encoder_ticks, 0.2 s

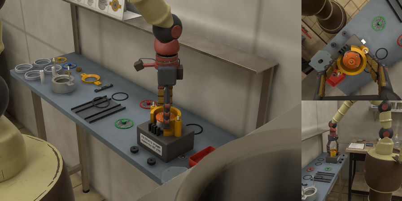R joints 25 10 35 96 0 38 36, 501 -221 114, 0 0 -100, 88 48 0, 92. Torso joints 265. Camera -467 -687 748, 78 41 -48, 47 -88 0
2336,2164,2449,3145,2049,2480,2458,92,265

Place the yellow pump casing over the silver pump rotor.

2337,2165,2448,3145,2049,2481,2457,108,265
